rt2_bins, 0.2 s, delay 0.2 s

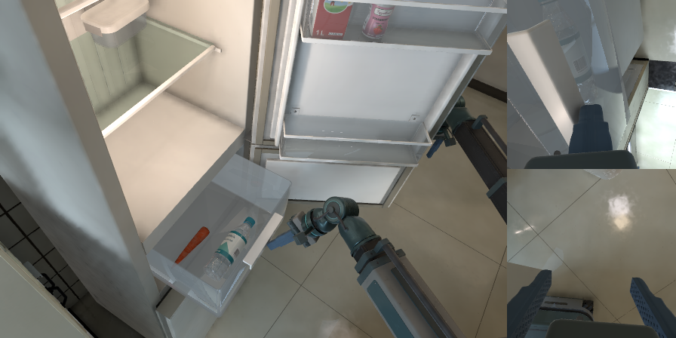R 793 -170 129, 0 0 -100, 0 -100 0, 80. L 463 429 176, 9 59 -80, -68 -55 -48, 0. Camera 5 604 1086, 62 -13 -77, -13 -99 7

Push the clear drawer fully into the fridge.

0 128 128 128 128 128 128 0 138 142 128 115 103 129 255
